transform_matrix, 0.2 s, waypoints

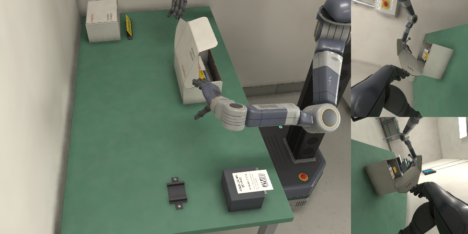R 553 -320 176, 50 48 -72, -29 88 38, 96, tips 15 -12 123, 21 106 124, 4 107 125, -13 107 122, -28 104 102. L 535 264 175, 52 -46 -72, 25 89 -39, 96, tips 15 12 123, 21 -103 125, 4 -106 126, -13 -107 122, -28 -104 102. Base. Camera 719 1130 1019, -8 -69 -72, -99 13 -1
right matrix: -0.818 -0.292 0.496 0.553 -0.020 0.876 0.482 -0.320 -0.575 0.384 -0.722 0.176; gripper: 0.096; thumb: 0.015 -0.012 0.123; index: 0.021 0.106 0.124; middle: 0.004 0.107 0.125; ring: -0.013 0.107 0.122; little: -0.028 0.104 0.102
left matrix: -0.816 0.250 0.522 0.535 -0.021 0.888 -0.459 0.264 -0.578 -0.386 -0.719 0.175; gripper: 0.096; thumb: 0.015 0.012 0.123; index: 0.021 -0.103 0.125; middle: 0.004 -0.106 0.126; ring: -0.013 -0.107 0.122; little: -0.028 -0.104 0.102
base: 0.000 0.000 0.000

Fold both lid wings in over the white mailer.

right matrix: -0.818 -0.291 0.496 0.548 -0.019 0.876 0.482 -0.301 -0.575 0.385 -0.722 0.168; ring: -0.012 0.107 0.122; little: -0.028 0.104 0.103
left matrix: -0.816 0.250 0.521 0.532 -0.021 0.888 -0.460 0.245 -0.578 -0.386 -0.719 0.167; thumb: 0.015 0.012 0.124; index: 0.021 -0.105 0.124
